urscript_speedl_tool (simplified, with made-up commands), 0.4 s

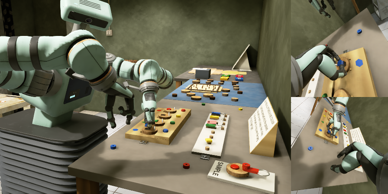R -61 204 592, 0 100 0, 78 0 63, 18, tips 13 18 105, 13 61 106, 5 36 63. L 10 284 774, 0 100 0, -18 0 98, 8, tips 14 -25 90, 15 -53 92, 5 -37 59. Base. Camera 1118, 0 23 97, 100 -1 0

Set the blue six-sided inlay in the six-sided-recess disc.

right: speedl(in_tool([0.000, 0.000, 0.000, 0.00, 0.00, 0.00]), a=5)
right: rq_move(199)
right: set_thumb([0.000, 0.000, 0.000])
right: set_index([0.000, 0.000, 0.000])
right: set_middle([0.000, 0.000, 0.000])
left: speedl(in_tool([0.001, 0.000, 0.004, 0.00, 0.00, 0.03]), a=5)
left: rq_move(237)
left: set_thumb([0.000, 0.000, 0.000])
left: set_index([0.000, 0.000, 0.000])
left: set_middle([0.000, 0.000, 0.000])
set_base([0.000, 0.000, 0.000])
